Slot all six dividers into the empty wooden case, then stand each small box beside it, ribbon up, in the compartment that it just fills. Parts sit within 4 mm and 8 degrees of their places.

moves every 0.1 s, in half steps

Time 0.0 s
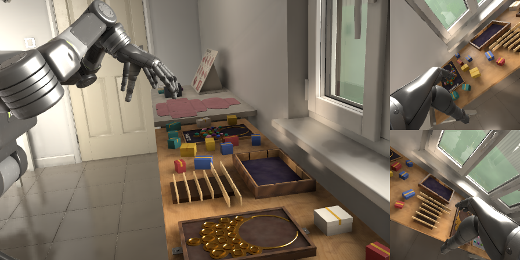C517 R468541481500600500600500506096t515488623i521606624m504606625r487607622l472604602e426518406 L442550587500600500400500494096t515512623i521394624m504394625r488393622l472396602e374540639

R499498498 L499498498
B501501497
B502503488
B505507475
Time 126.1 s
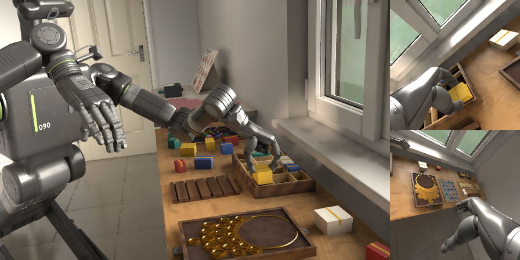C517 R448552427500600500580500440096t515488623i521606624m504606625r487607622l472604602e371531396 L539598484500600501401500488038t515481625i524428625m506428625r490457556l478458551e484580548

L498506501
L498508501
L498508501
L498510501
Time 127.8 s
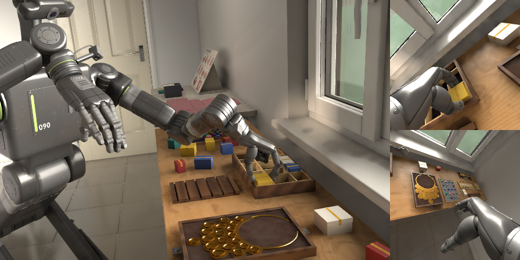C517 R448552427500600500580500440096t515488623i521606624m504606625r487607622l472604602e371531396 L539604485500600501401500488041t515482625i524427625m506427626r490457556l478458551e483583549

L498494501t500502500i500498500m500498500
L498486501t500503500i500497500m500497500
L498466501i500496500m500496500r500501502l500501501
L498442501t500501500r500501504l500502504
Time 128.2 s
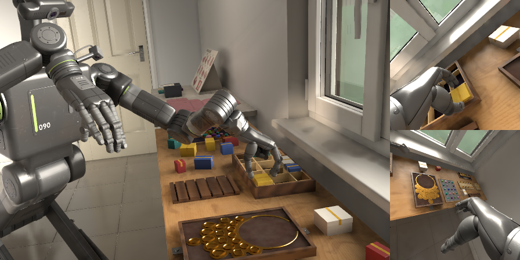C517 R448552427500600500580500440096t515488623i521606624m504606625r487607622l472604602e371531396 L539600485500600501401500488047t515485625i524423626m506423626r490458557l478459551e483582549

L500412500r500502507l501503504e522456486
L496388505500504500500t500499500l501501505
L482382523500518500500r500501503
L465400543498536501500r500500502l500500503
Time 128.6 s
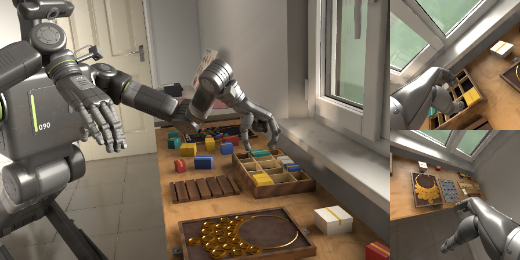C517 R448552427500600500580500440096t515488623i521606624m504606625r487607622l472604602e371531396 L537579487500600500400500496048t515484625i524422626m506422626r490460563l479460557e488573548

L450436564498556501500r500500502
L440472577501566502500l500500502
L438494578500568500500r500500502e493512625
L442498573500564500500e489498630
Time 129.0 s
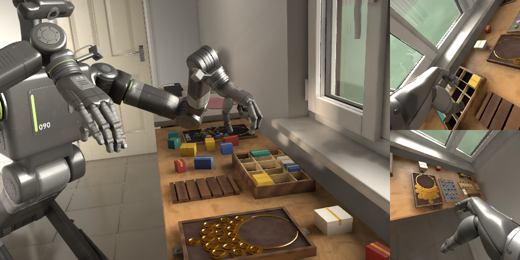C517 R448552427500600500580500440096t515488623i521606624m504606625r487607622l472604602e371531396 L526573502501600500408501539047t515484625i524422625m506422626r490460565l478461559e489575567

L451500559501554502500e486494605
L462500543500540503500
L477500522500522503500
hold
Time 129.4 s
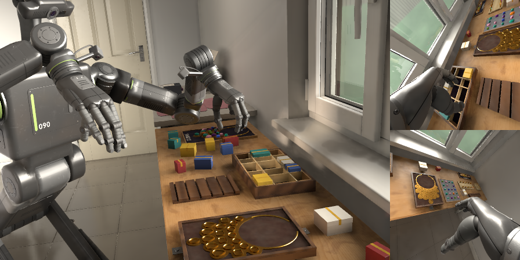C517 R448552427500600500580500440096t515488623i521606624m504606625r487607622l472604602e370531396 L519574509500600500420500560047t515484625i524422625m506422626r490460566l478461559e486574583

L497498500500502500500
hold
L498498501
B500500502
